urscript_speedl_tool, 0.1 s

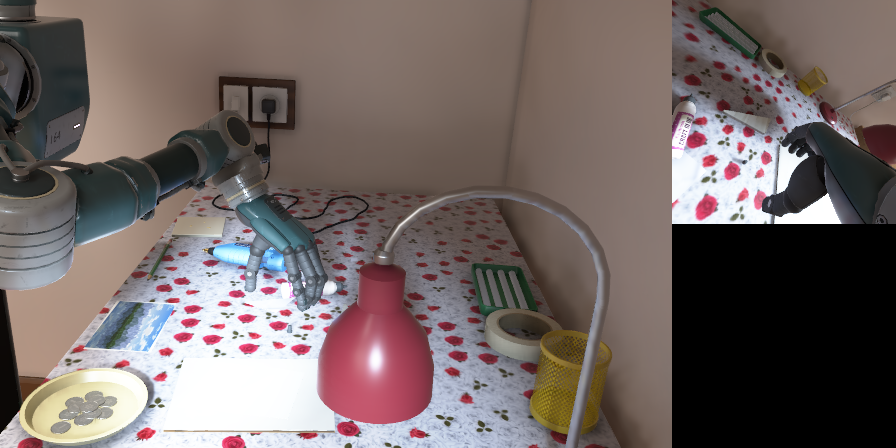R -58 424 832, -8 99 -7, 95 5 -31, 75, tips 15 0 125, 21 91 125, 4 88 125, -12 88 122, -28 92 108. Camera 1249, 2 36 93, 100 -4 0

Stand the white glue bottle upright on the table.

speedl(in_tool([0.125, -0.023, -0.005, 0.21, -0.29, 0.81]), a=5)
rq_move(99)
set_thumb([0.000, 0.027, 0.001])
set_index([0.000, 0.000, 0.000])
set_middle([0.000, 0.000, 0.000])
set_ring([0.000, 0.000, 0.000])
set_little([0.000, 0.000, 0.000])
